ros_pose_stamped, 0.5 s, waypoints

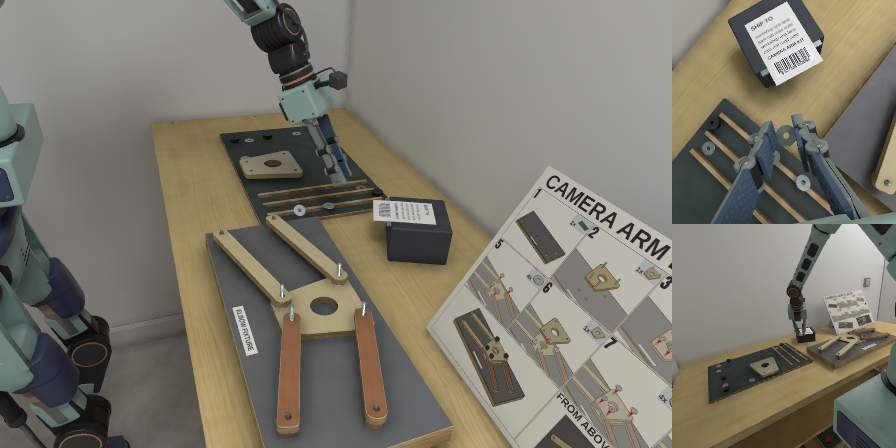R 631 -109 122, 36 -27 -89, -61 -79 -1, 23. Base. Camera 302 -897 541, 33 78 -53, 93 -36 5
pose: {position: {x: 0.6309, y: -0.1092, z: 0.1220}, orientation: {x: 0.921, y: -0.314, z: 0.220, w: 0.071}}
gripper: {position: 0.0230}
base: {forward: 0.0000, left: 0.0000, turn_left: 0.000}

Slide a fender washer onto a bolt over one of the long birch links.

pose: {position: {x: 0.5620, y: -0.2948, z: 0.1204}, orientation: {x: 0.858, y: -0.460, z: 0.202, w: 0.109}}
gripper: {position: 0.0197}
base: {forward: -0.0001, left: 0.0001, turn_left: 0.000}
